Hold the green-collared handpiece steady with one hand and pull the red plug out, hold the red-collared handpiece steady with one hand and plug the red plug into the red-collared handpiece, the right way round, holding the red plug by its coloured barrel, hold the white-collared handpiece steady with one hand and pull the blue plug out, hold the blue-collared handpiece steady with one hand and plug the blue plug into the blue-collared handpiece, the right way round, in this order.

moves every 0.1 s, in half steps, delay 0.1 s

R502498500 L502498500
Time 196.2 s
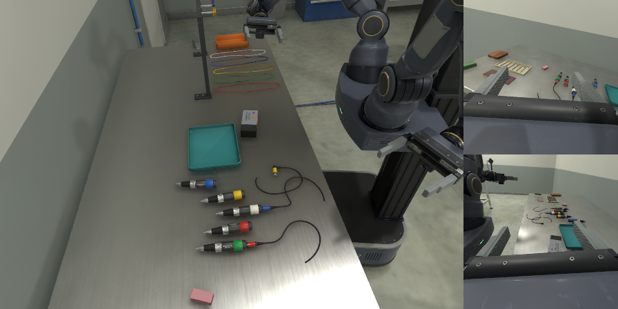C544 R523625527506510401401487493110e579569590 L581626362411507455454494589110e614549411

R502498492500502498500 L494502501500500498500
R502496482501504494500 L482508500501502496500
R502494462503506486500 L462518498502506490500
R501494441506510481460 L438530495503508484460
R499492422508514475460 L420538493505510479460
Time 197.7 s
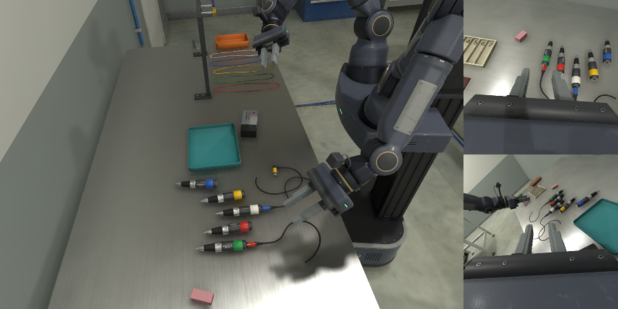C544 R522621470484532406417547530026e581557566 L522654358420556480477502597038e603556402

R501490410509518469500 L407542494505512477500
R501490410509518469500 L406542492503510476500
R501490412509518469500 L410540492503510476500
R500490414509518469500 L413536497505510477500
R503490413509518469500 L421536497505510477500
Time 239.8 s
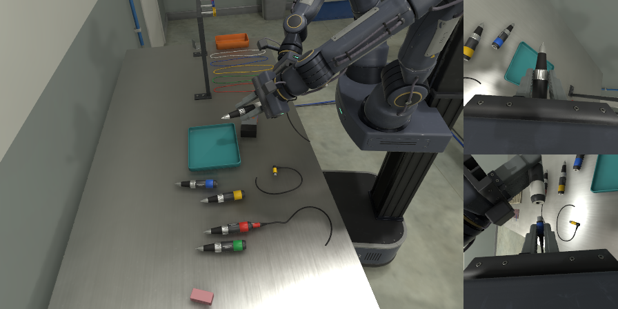C544 R526630436473556421471573562011e582555535 L498630425426564521468440573025e605546420

L485502486496502499500
L484518470491506496500
L486532452483508494500
L493544439475512494500
L501554431469514493500
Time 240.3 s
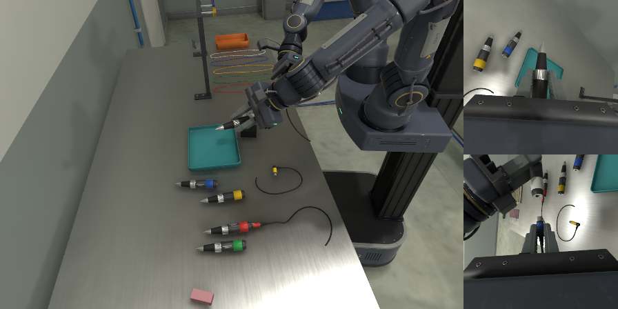C544 R526630436473556421471573562011e582555535 L494635417429568518471448580025e598548420

L503560429469514491500
L505564429469516491500
R502498502498502498500 L506570428467516491500
R501496504495504493500 L506576428467514491500
R501496504490506488500 L505578431469514491500
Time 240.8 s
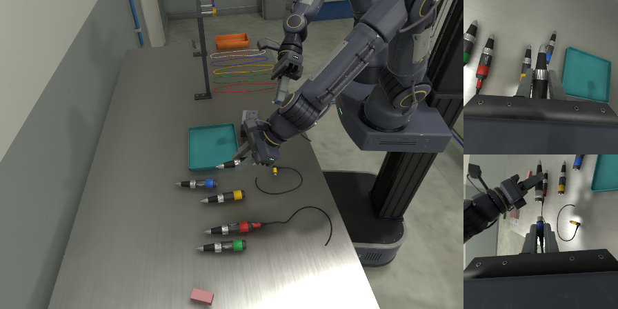C544 R526630436473555421473574561011e582555535 L494654397437578506481477595025e585553416

R503494507485506482500 L504580433471514492500
R502494509482508478500 L502576445477512493500
R502492509481510475500 L498570461483508494500
R502492509481512475500 L496558481490504498500
R502492509481512475500 L495546495
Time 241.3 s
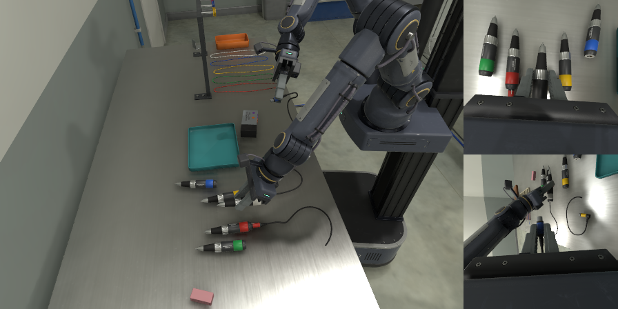C544 R525629437476549416491585552011e577557541 L494674382443582496490498600025e573565407

R502492509479510473500 L496530499
R502492509481510475500 L498518502
R500494508482510478500 L500508502
R503494507484508480500e490508510 L502502500498500500500
R503494505489504485500
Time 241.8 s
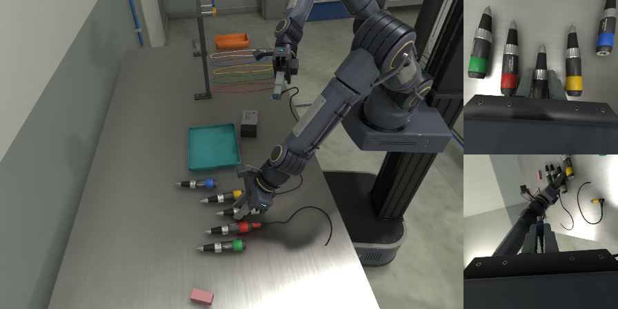C544 R525628439477538410519592534011e572561548 L493683381443582495491500600025e571572401

R501496504494504490500 L503500503500500500513
hold
L502498502
hold
hold
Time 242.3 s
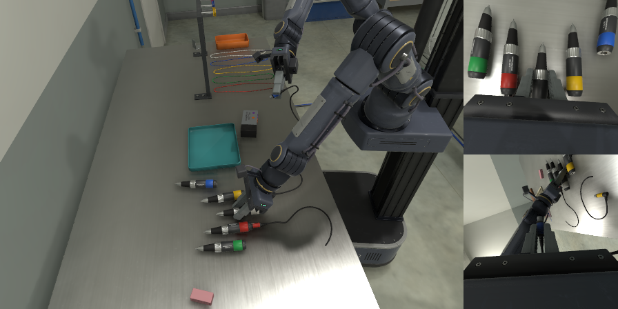C544 R525627440478536409525592530011e571562549 L493683381443582494491500600031e571572401

hold
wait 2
L503488503
L508476502
L510462502
L507450506500500502506
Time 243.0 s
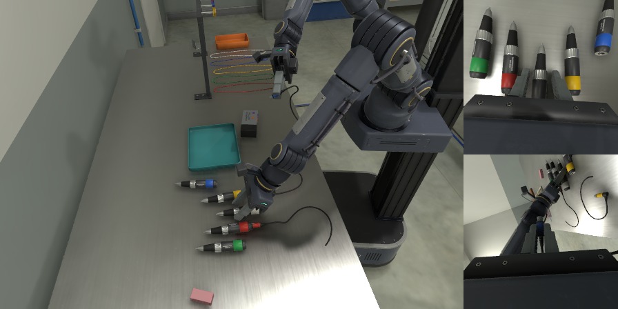C544 R525627440478536409525592530011e571562549 L493681381443582495491500600038e571570403

L494450517500502502500
L477460530500504502500
L453478545499506504500
L434492559501508506500
L424498567501510506500
